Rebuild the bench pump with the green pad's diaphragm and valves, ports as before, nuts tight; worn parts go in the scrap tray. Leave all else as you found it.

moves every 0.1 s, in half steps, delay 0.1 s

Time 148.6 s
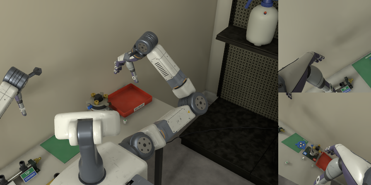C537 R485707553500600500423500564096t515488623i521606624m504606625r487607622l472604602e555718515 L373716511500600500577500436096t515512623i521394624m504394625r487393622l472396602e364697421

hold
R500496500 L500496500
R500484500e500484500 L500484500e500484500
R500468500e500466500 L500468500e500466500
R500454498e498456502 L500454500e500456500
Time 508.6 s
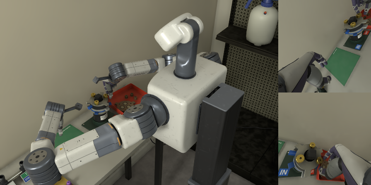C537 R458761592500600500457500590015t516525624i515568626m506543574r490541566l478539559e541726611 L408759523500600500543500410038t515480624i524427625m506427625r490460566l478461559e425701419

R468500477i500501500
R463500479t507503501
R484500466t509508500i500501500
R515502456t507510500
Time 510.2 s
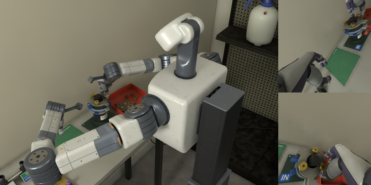C537 R453761590500600500457500590023t512518625i515568625m506543574r490541566l478539559e535726608 L409759523499600500543500410038t515480624i524427625m506427625r490460566l478461559e425701419

R535502473t501504500
R539498503t499500500
R544500505t498498500
R537500497i499492499
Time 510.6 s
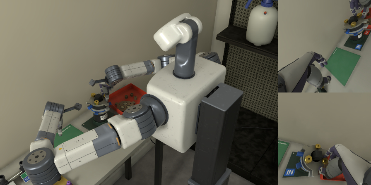C537 R457761586500600500457500590017t517527624i515575626m506543574r490541566l478539559e537727609 L408759523500600500543500410038t515480624i524427625m506427625r490460566l478461559e425701419

R503500529i500491499
R468500564i500493499
R462500542i500499500
R472502495i500502500
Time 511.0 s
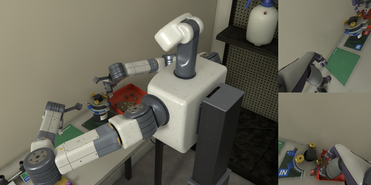C537 R458761592500600500457500590015t515525624i515566625m506543574r490541566l478539559e541726611 L408759523500600500543500410038t515480624i524427625m506427625r490460566l478461559e425701419

R471500478e467494486
R465500480t507504500
R484500466t509508500
R514502454t508511499
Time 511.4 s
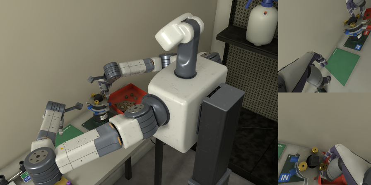C537 R453761590500600500457500590023t511517625i515568625m506543574r490541566l478539559e535725609 L409759523499600500543500410038t515480624i524427625m506427625r490460566l478461559e425701419

R533502474t502504500
R539498503t499500500
R542500503
R536500496t498498500i500493499
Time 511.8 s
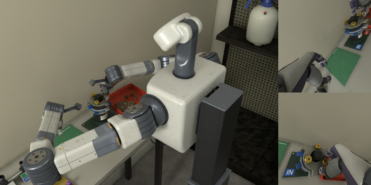C537 R457761586500600500457500590017t517527624i515575626m506543574r490541566l478539559e537727609 L408759523500600500543500410038t515480624i524427625m506427625r490460566l478461559e425701419

R503500529i501491499
R468500564i501493499e506478516
R462500542i500498500
R475502495i500501500
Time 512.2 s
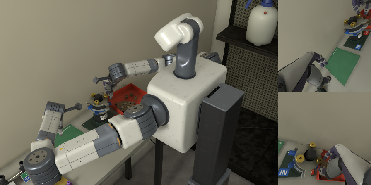C537 R458761592500600500457500590015t515525624i515567625m506543574r490541566l478539559e540726611 L408759523500600500543500410038t515480624i524427625m506427625r490460566l478461559e425701419

R481500474
R482500476t507504500i500501500
R493500482t508506500
R509502489t506507500
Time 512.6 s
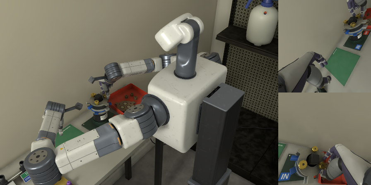C537 R454761590500600500457500590020t512521625i515568625m506543574r490541566l478539559e536726609 L408759523499600500543500410038t515480624i524427625m506427625r490460566l478461559e425701419

R513502494t503506500
Rt500502500
Rt498499500
Rt497498500
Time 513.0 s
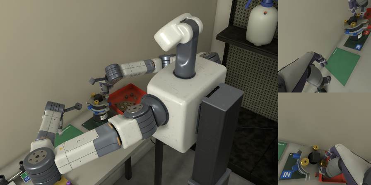C537 R456761588500600500457500590013t518527625i515568625m506543574r490541566l478539559e537727609 L408759523500600500543500410038t515480624i524427625m506427625r490460566l478461559e425701419

Rt498498500
hold
R506500495
R515498487
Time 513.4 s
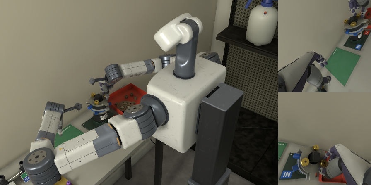C537 R456761588500600500457500590015t515525625i515568625m506543574r490541566l478539559e537727609 L408759523500600500543500410038t515480624i524427625m506427625r490460566l478461559e425701419

R525500484
R534500482
R521502506i500495500
R483500551i501493500e512484514
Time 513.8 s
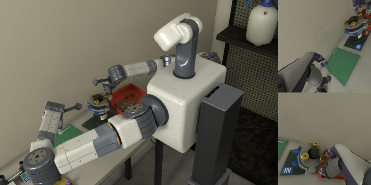C537 R460761586500600500457500590018t515525625i515573626m506543574r490541566l478539559e539728609 L408759523500600500543500410038t515480624i524427625m506427625r490460566l478461559e425701419

R464500559e498478510
R469500516i500499500
R472500482i500501500
R465500480t505502500
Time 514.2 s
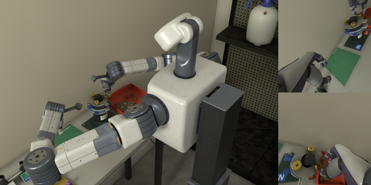C537 R456761593500600500457501590017t511523624i516567626m506543574r490541566l478539559e539725611 L408759523500600500543500410038t515480624i524427625m506427625r490460566l478461559e425701419

R472500474t509505500
R498500457t510510499
R525502461t505509499
R538500492t500502500
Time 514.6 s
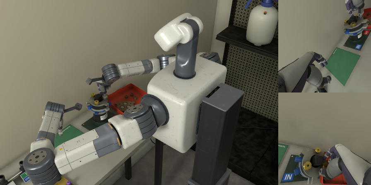C537 R453761587500600500457500590016t516525625i516568626m506543574r490541566l478539559e534727607 L408759523500600500543500410038t515480624i524427625m506427625r490460566l478461559e425701419

R541498508t498499500
R544500497i499494499e526500515
R522500510t498498500i499492498
R483500551i500491498
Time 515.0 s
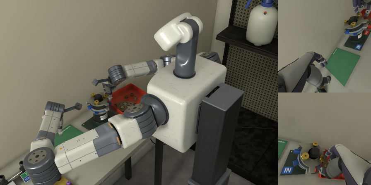C537 R461761586500600500457500590018t516526624i515574626m506543574r490541566l478539559e539728610 L408759523500600500543500410038t515480624i524427625m506427625r490460566l478461559e425701419

R463500558i500497499
R469502516i500500501
R479500481i500502501
R480500473t505503500
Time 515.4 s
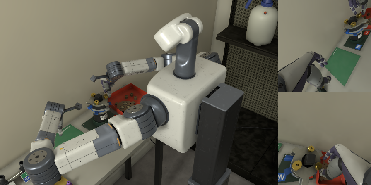C537 R456761593500600500457501590018t510523624i515567625m506543574r490541566l478539559e539726611 L408759523500600500543500410038t515480624i524427625m506427625r490460566l478461559e425701419

R485500479t507504500
R501500486t507506500
R512500492500498500500t505506500
R512500498500492500500t502503500
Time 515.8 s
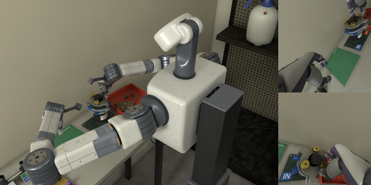C537 R454761589500600500457500590017t515524625i515569626m506543574r490541566l478539559e536727609 L408759523500600500543500410038t515480624i524427625m506427625r490460566l478461559e425701419

R506500498500482500500t499500500e517490514
R502500499500474500500t497498500
R499500498500470500500
R498500501500470500500
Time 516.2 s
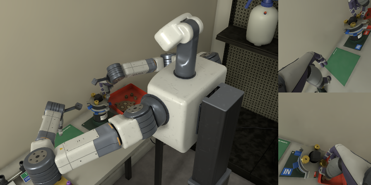C537 R456761588500600500447500584015t516526625i515569626m506543574r490541566l478539559e539725611 L408759523500600500543500410038t515480624i524427625m506427625r490460566l478461559e425701419

R498498501500472500500
R500498500500474500500
R502500499500480500500
R500502500500488500500
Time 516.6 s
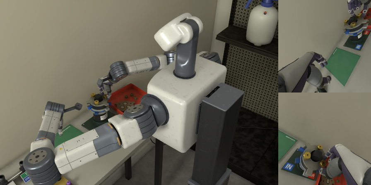C537 R455761588500600500430500571016t515525625i515569626m506543574r490541566l478539559e544724614 L408759523500600500543500410038t515480624i524427625m506427625r490460566l478461559e425701419

R500500500500492500500
R500500500
hold
hold
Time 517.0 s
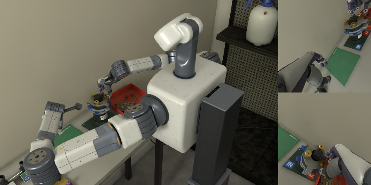C537 R456761588500600501425500566016t515525625i515569626m506543574r490541566l478539559e545723615 L408759523500600500543500410038t515480624i524427625m506427625r490460566l478461559e425701419

Rt500506500i500494500
hold
Rt500506500i500493500
Rt500502499i500497499
Rt501513496i502486496m500500499r500500498l501500499
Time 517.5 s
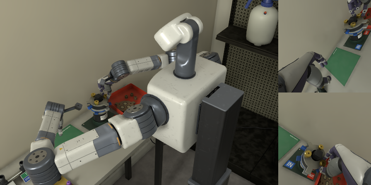C537 R456761588500600501425500566010t515529625i515565626m506543574r490541566l478539559e545723615 L408759523500600500543500410038t515480624i524427625m506427625r490460566l478461559e425701419

Rt503525491i505475490m500500497r500500497l501500497
Rt504533486i506468485
Rm500500497r500500497l501500497
R499500498498508501500m500500497r500500497
